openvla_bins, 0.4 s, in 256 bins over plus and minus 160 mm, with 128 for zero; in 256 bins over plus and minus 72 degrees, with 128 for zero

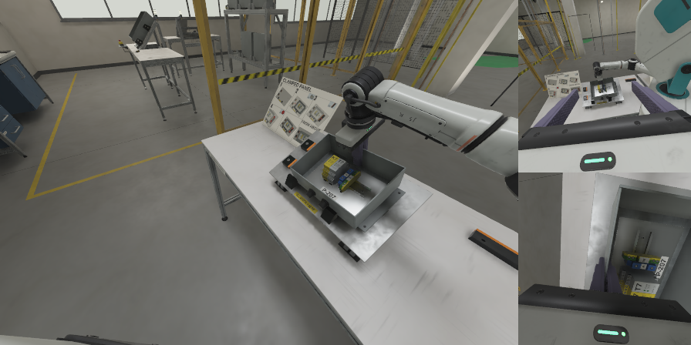R 322 -38 555, 40 56 73, -75 66 -9, 3. L -200 -84 36, 84 -10 54, 50 57 -66, 128. Base. Camera 546, 0 -73 -68

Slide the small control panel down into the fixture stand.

125 118 124 126 127 129 0 128 128 128 128 128 128 255 128 128 128
